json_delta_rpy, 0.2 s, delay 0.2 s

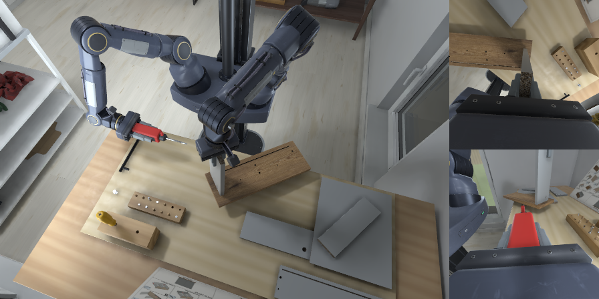R 401 -180 136, -1 98 -19, 100 1 2, 42. L 506 134 279, 1 -3 -100, 66 -75 2, 15. Base. Camera 856 280 988, -48 -17 -86, -30 95 -2

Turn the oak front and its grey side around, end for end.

{"right": {"grip": 0.29}, "left": {"position": {"x": 10.7, "y": 18.5, "z": -0.2}, "rotation": {"roll": 0.1, "pitch": 0.1, "yaw": 7.3}, "grip": 0.00}}
